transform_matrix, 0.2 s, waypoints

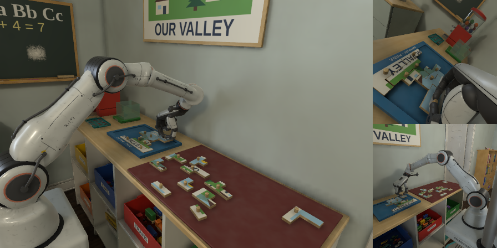R 678 209 26, -1 3 -100, -10 99 4, 0, tips 24 49 155, 26 78 157, 9 62 94, -14 59 83, -31 57 76. Base. Camera 50 -639 479, 63 70 -33, 75 -65 5
matrix: -0.995 -0.103 -0.015 0.678 -0.104 0.994 0.034 0.209 0.011 0.035 -0.999 0.026; gripper: 0.000; thumb: 0.024 0.049 0.155; index: 0.026 0.078 0.157; middle: 0.009 0.062 0.094; ring: -0.014 0.059 0.083; little: -0.031 0.057 0.076
base: 0.000 0.000 0.000

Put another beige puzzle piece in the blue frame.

matrix: -0.995 -0.103 -0.009 0.678 -0.104 0.994 0.038 0.211 0.005 0.039 -0.999 0.019; thumb: 0.024 0.052 0.154; index: 0.026 0.075 0.156; middle: 0.009 0.063 0.094; ring: -0.015 0.060 0.083; little: -0.030 0.058 0.076
